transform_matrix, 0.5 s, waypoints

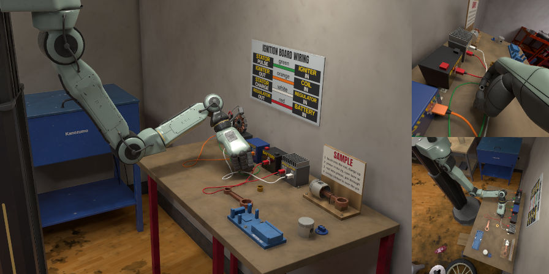R 669 47 13, 27 5 -96, 17 -99 -1, 2, tips 22 40 128, 24 69 131, 8 53 84, -13 49 75. Base. Camera 217 -1505 734, 18 92 -35, 98 -19 0
matrix: 0.949 0.169 0.266 0.669 0.161 -0.986 0.051 0.047 0.271 -0.006 -0.963 0.013; gripper: 0.002; thumb: 0.022 0.040 0.128; index: 0.024 0.069 0.131; middle: 0.008 0.053 0.084; ring: -0.013 0.049 0.075
base: 0.000 0.000 0.000

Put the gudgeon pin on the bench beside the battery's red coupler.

gripper: 0.005; thumb: 0.022 0.038 0.128; index: 0.024 0.072 0.131
